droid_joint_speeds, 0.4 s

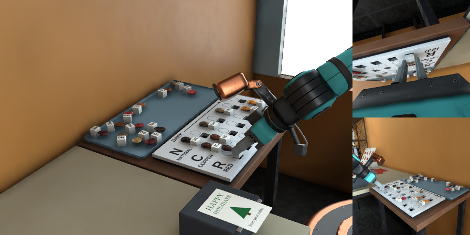R joints -29 -24 141 -46 42 78, 467 102 42, 62 -20 -76, 33 94 2, 21. Base. Camera 408 996 589, 21 -86 -46, -98 -22 -3

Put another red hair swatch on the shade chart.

[0.00, 0.00, 0.00, 0.00, 0.00, 0.00, 0.90, 0.000, 0.000, 0.000]
